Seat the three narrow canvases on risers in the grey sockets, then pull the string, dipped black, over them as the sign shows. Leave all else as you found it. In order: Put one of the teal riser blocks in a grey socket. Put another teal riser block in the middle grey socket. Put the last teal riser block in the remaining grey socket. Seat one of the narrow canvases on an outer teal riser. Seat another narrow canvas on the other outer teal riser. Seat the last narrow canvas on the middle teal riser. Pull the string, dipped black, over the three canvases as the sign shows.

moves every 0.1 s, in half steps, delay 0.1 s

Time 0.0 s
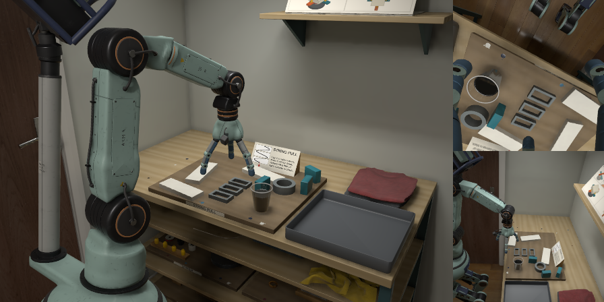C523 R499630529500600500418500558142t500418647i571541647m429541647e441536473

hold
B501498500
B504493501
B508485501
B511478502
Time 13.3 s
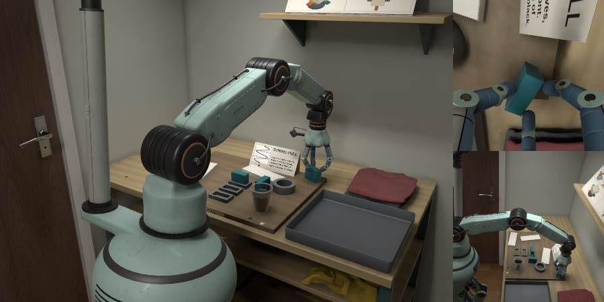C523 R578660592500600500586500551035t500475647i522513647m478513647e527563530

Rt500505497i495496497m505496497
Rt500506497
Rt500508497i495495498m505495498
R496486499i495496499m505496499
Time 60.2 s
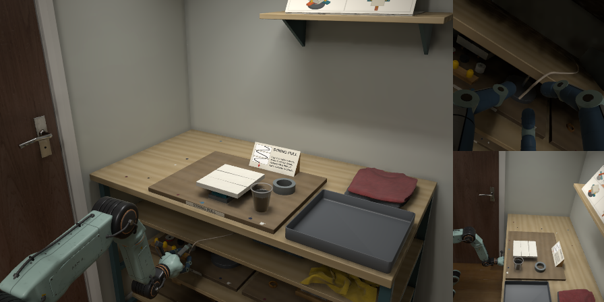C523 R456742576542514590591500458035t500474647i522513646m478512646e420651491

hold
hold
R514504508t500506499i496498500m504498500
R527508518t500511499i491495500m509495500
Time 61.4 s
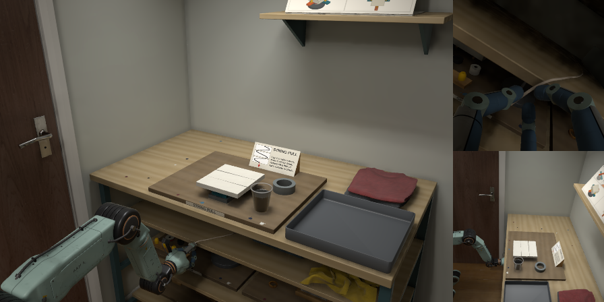C523 R461743582542514590591500458014t500485646i513508646m487507646e421655491

hold
Rm502499501
Rt500504501i497498501m503498501
Rt500505500m504498500
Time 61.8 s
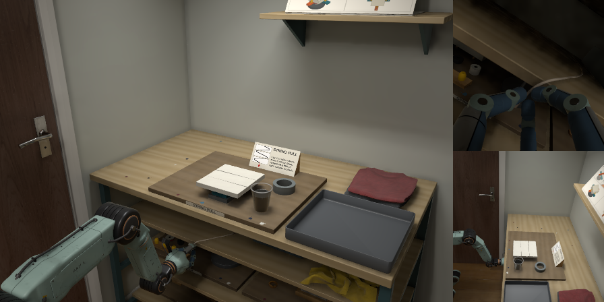C523 R461743582542514590591500458006t500489647i510506646m491505647e421655491

Rt500505500i496497500m504498500
Rt500506500i495497500m505497500
Rt500506500i495497500m505497500
Rt500507499i495497499m506496499
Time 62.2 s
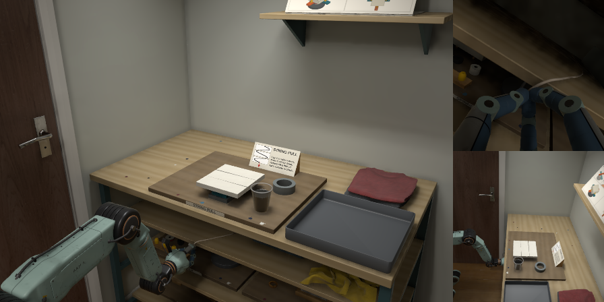C523 R461743582542514590591500458000t500493648i508505648m493504649e421655491

Ri493496498m507496498
Rt500507497i494496497m507495496
Rt500510495i490494494m511493493
R498498496
R492490481i490494494
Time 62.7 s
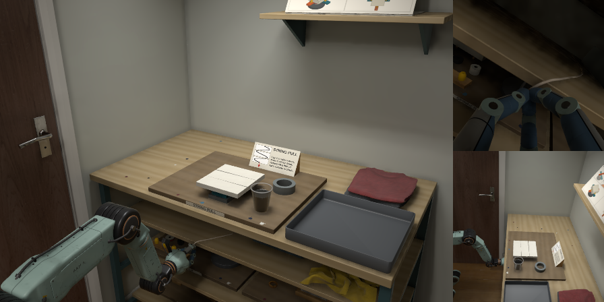C523 R461743581542514590591500458000t500494649i507504648m494504649e421655491

R485480466
R482474461
R483476462
R490486477
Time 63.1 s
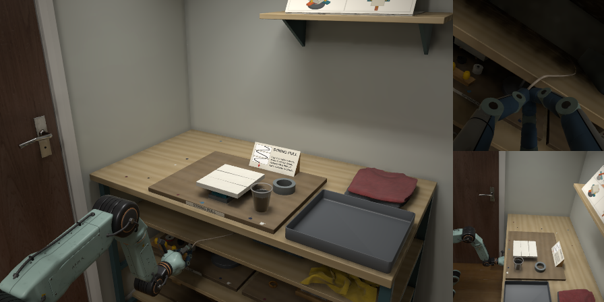C523 R457738573542514590591500458000t500494649i506504648m494504649e421647490

hold
R500500500t500502498i497498498m502498498
hold
Rt500502498
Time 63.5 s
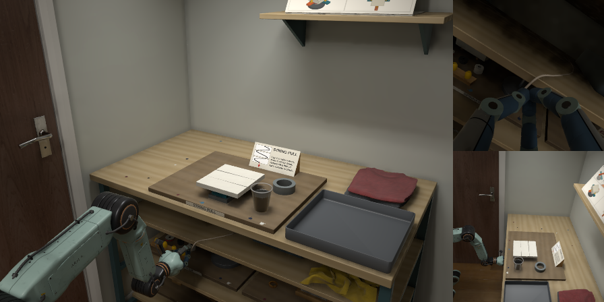C523 R457738572542514590591500458000t500494649i507505648m494505649e421646490

R500500500t500503498i496497498m504497498
Rt500504498i495496498m505496497
hold
Rt500504498i495497497
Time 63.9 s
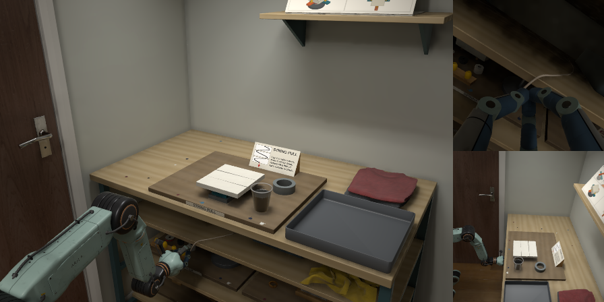C523 R457738572542514590591500458000t500493648i507504648m493504649e421646490

Ri495497497m505497497
hold
hold
hold
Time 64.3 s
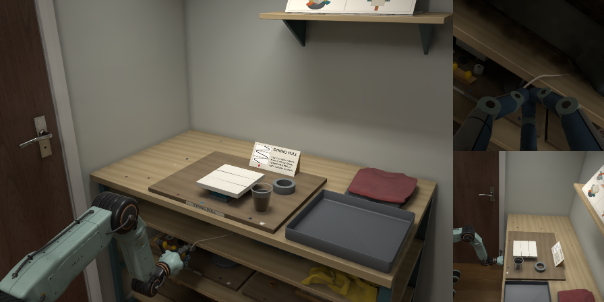C523 R457738572542514590591500458000t500493648i507504648m493504648e421646490

Rt500505498
hold
hold
hold
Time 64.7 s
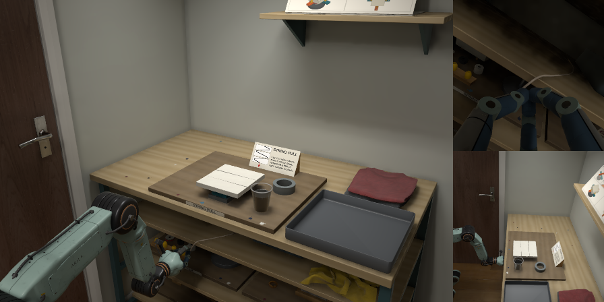C523 R457738572542514590591500458000t500493648i507504648m493504648e421646490

hold
hold
Rt500504497
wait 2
Rt500505497i494496496m506496496
Ri493496496m507496496
Rt500506497
R500500500502500501500
R502504504502502511500t500501498i497499497m503499497
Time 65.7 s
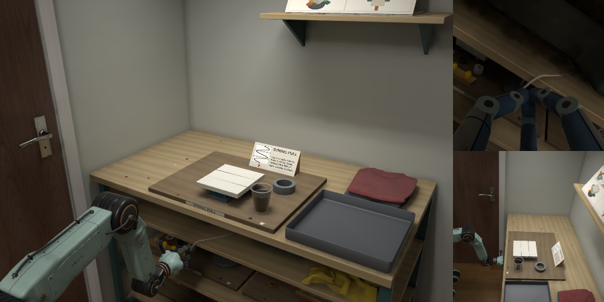C523 R457738572542514590591500458000t500493647i506504648m494504648e421647490

R504508508502504521500t500493499i505504499m495504499
R506510512502504527500t500486499i511507499m489507499
R506510512504504528500t500487500i511507500m488507500
R504512511504504528500m491505500
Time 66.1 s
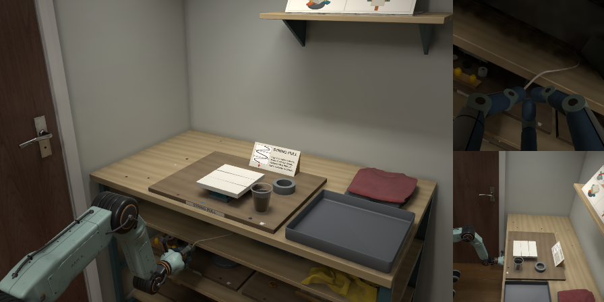C523 R458740575541519589588517456018t500482646i514509646m486509647e421646490

R506512512502504527500t500498500i504502500m496502500
R508510516502504521500i501500500
R510508517502504514500t500501500m500499500
R510506520501502508500
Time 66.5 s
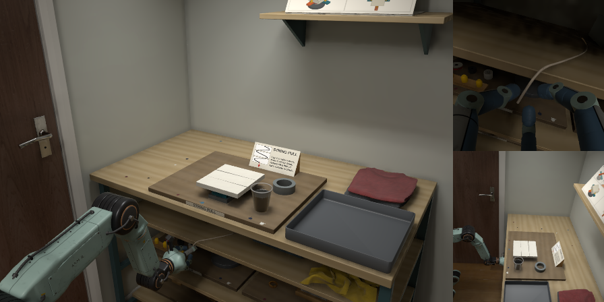C523 R460742578541524588583532453025t500479646i518510647m482511647e421648490

R509506522
R506504515
hold
hold
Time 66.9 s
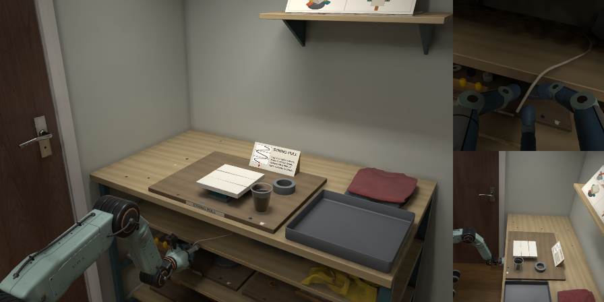C523 R461743581540524588582533453024t500480647i517510647m482510647e422649491

Rt500505500i496497500m504498500
hold
Rt500505500i496497500m504498500
Rt500505500i495497500m505498500
Rt500505500i495498500m504498500
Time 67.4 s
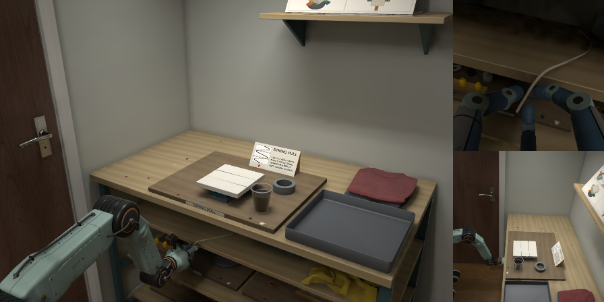C523 R461743581540524588582533453016t500485647i514508647m485508647e422649491

Rt500505500i495498500m505497500
Rt500505500i495497500m505497500
Rt500505500i495497500m505497500
Rt500505500i495497500m505497500
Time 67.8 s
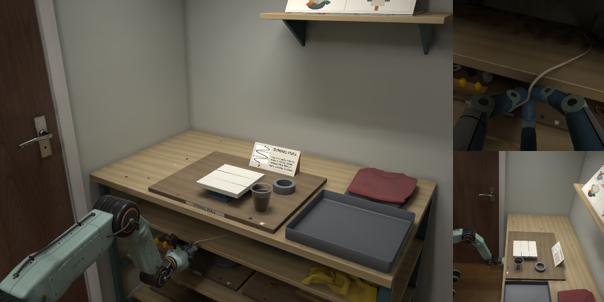C523 R461743581540524588582533453005t500490647i509506648m490506647e422649491

Rt500506499i493496499m506496499
Rt500508499i492495498m507496499
Rt500504498m504497498
Rt500509496i490494494m510494495
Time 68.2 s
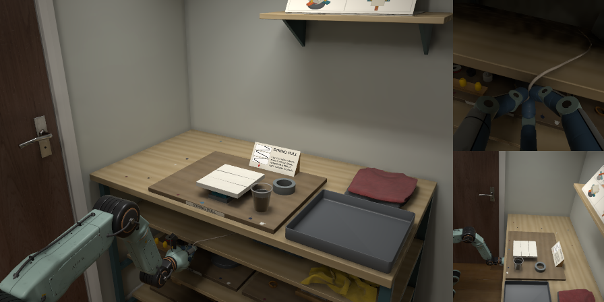C523 R461743581540524588582533453003t500491649i508504650m491506649e422649491

Rt500510495i488493493m512492493
Rm511493494
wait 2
R492490481501498488500
R485480464504498478500
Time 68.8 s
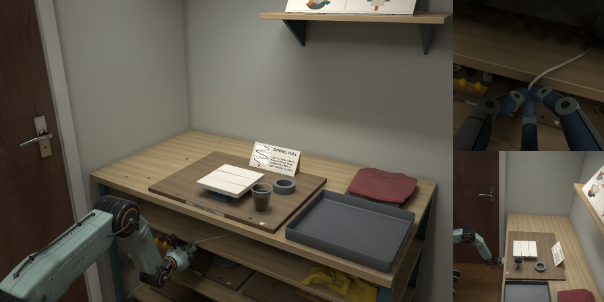C523 R461743580540524588583532454001t500492649i508504649m494505648e421649490

R481476458505498474500
R482478461504496475500
R488486476502498484500
hold
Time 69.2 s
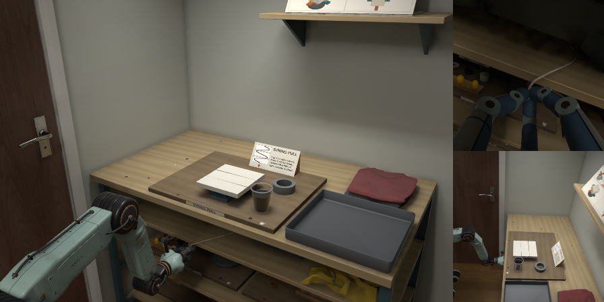C523 R457738573542515590588519456001t500492649i508504649m494505648e421646490

hold
hold
hold
hold
R489478474498498496500
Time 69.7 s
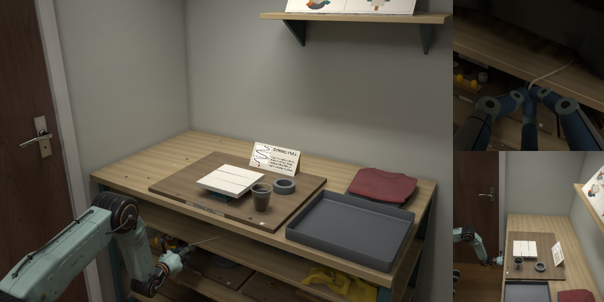C523 R457737572542514590588517456001t500492649i508504649m494505648e421646490

R477454448494498491500
R470436430494498488500
R465430424495498486500
R467422425495498486500
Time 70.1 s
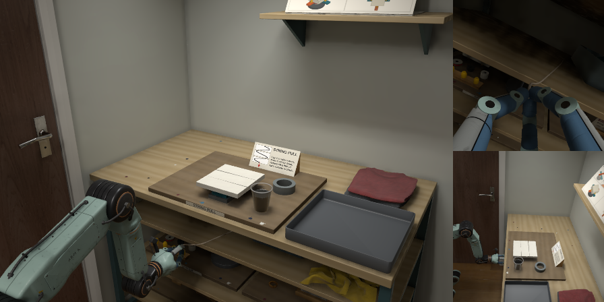C523 R452727560542514590590510457001t500492649i508504649m494505648e420636488

R471414433495498486500
R477402448497498490500
R485392464498498493500
R493386482
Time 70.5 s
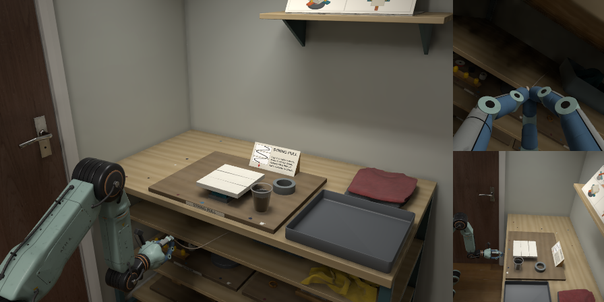C523 R445705546541514590591501458001t500492649i508504649m494505648e416611477

R498382493
R500384500
R502386504
R508384513500498500500
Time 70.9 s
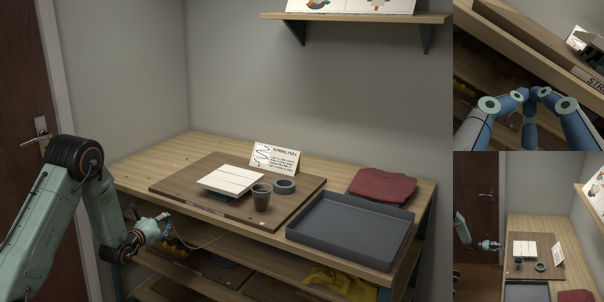C523 R445683546541514590591500458001t500492649i508504649m494505648e411595465

R510388523
R516392535
R519396544
R521396546
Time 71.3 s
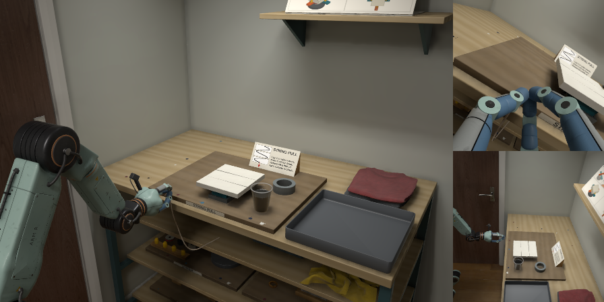C523 R448660552540514590591500459001t500492649i508504649m494505648e405582449

R518396539
R514392531
R510390523500498500500
R508386516
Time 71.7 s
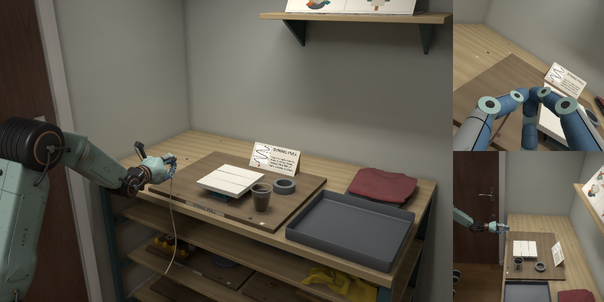C523 R451637560540514590591500459001t500492649i508504649m494505648e401576439

R506384509
R502386507
R502386507
R504386508503498500500
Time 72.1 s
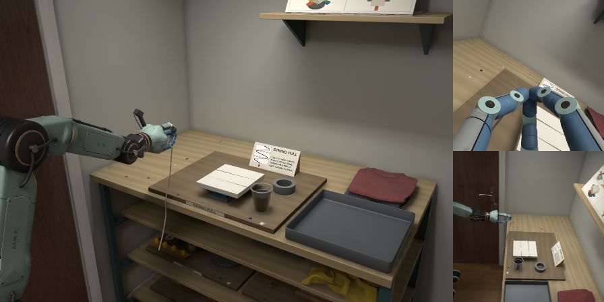C523 R453609562540514591592500460001t500492649i508504649m494505648e397572429

R502390507
R502420504
R499456502
R499472502
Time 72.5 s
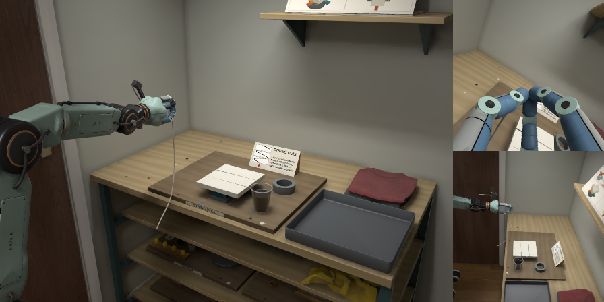C523 R453592563539513591592500461001t500492649i508504649m494505648e396572427

R500472500500500500500
R502472501
R502470501
R499472502500498500500
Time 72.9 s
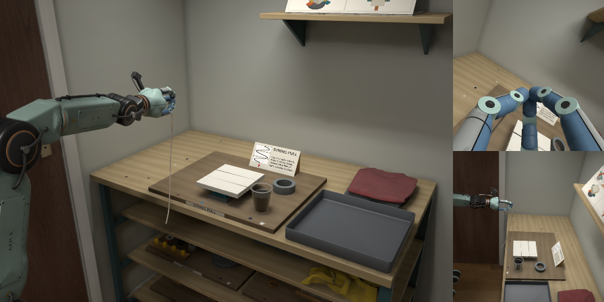C523 R453585563539514591592500461001t500492649i508504649m494505648e395571426

R499468502
R502440501500500500500
R502406501
R500388500
